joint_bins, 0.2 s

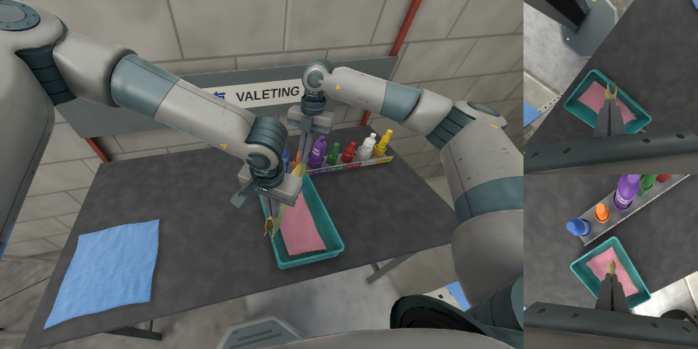R joints 80 44 -75 99 -88 101 -85, 588 -257 213, -14 5 -99, -64 -77 5, 2. L joints 107 2 -107 120 -91 63 78, 409 -110 212, 8 -13 -99, 64 77 -5, 2. Torso joints 761. Base. Head -12 48. Camera 134 -19 685, 65 -14 -75, -21 -98 0

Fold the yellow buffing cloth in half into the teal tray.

131 124 124 120 125 134 97 0 126 112 132 116 128 129 161 0 128 128 128 128 128 128
